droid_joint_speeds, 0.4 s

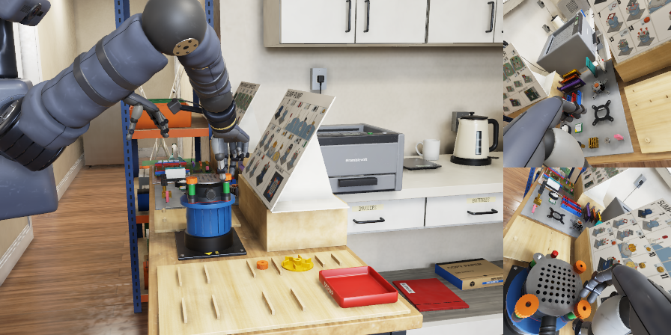R joints 138 44 -140 118 102 -27 19, 498 -134 196, 3 3 -100, 71 70 4, 31, tips 15 24 125, 24 70 125, 6 69 125, -10 41 66, -21 39 60. L joints 66 71 -41 126 70 -91 47, 471 305 240, 0 0 -100, -100 0 0, 96, tips 15 12 123, 21 -106 124, 4 -106 125, -13 -107 122, -28 -104 102. Torso joints 635. Base. Camera -62 -1149 446, 52 83 -20, 85 -53 -1

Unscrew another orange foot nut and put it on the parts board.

[-0.10, -0.09, 0.29, 0.26, -1.23, -0.77, 2.22, 0.68, 0.000, 0.000, 0.000, 0.000, 0.000, 0.000, 0.000, 0.000, 0.000, 0.000, 0.000, 0.000, 0.000, 0.000, 0.000, 0.01, 0.00, 0.00, 0.00, 0.00, -0.01, 0.00, 0.00, 0.000, 0.000, 0.000, 0.000, 0.000, 0.000, 0.000, 0.000, 0.000, 0.000, 0.000, 0.000, 0.000, 0.000, 0.000, -0.002, 0.000, 0.000, 0.000]
